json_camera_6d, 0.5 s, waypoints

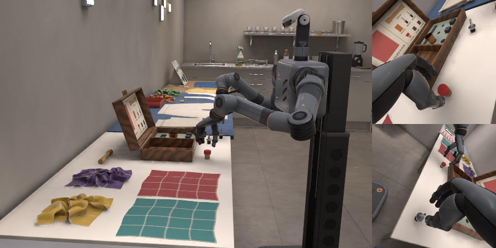R 191 -21 2283, -2 98 21, -26 19 -95, 30, tips 17 23 123, 26 70 124, 6 70 125, -13 40 66. L 96 82 1920, 0 97 23, 75 16 -65, 52, tips 17 -13 123, 27 -81 125, 6 -81 125, -13 -41 67. Base. Camera 1415, 1 -98 -21
{"right": {"position": [0.191, -0.021, 2.283], "rotation": [0.966, 0.075, -0.247, -0.257, 0.193, -0.947], "gripper": 0.030, "thumb": [0.017, 0.023, 0.123], "index": [0.026, 0.070, 0.124], "middle": [0.006, 0.070, 0.125], "ring": [-0.013, 0.040, 0.066]}, "left": {"position": [0.096, 0.082, 1.920], "rotation": [0.664, -0.170, 0.728, 0.747, 0.156, -0.646], "gripper": 0.052, "thumb": [0.017, -0.013, 0.123], "index": [0.027, -0.081, 0.125], "middle": [0.006, -0.081, 0.125], "ring": [-0.013, -0.041, 0.067]}, "base": [0.000, 0.000, 0.000]}

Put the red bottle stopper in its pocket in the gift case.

{"right": {"position": [0.191, -0.021, 2.282], "rotation": [0.966, 0.075, -0.247, -0.257, 0.193, -0.947], "gripper": 0.031, "thumb": [0.017, 0.024, 0.123], "index": [0.026, 0.070, 0.124], "middle": [0.006, 0.071, 0.125], "ring": [-0.013, 0.041, 0.066]}, "left": {"position": [0.097, 0.121, 1.930], "rotation": [0.666, -0.168, 0.727, 0.746, 0.155, -0.648], "gripper": 0.050, "thumb": [0.017, -0.013, 0.123], "index": [0.026, -0.080, 0.125], "middle": [0.006, -0.081, 0.125], "ring": [-0.013, -0.041, 0.067]}, "base": [0.000, 0.000, 0.000]}
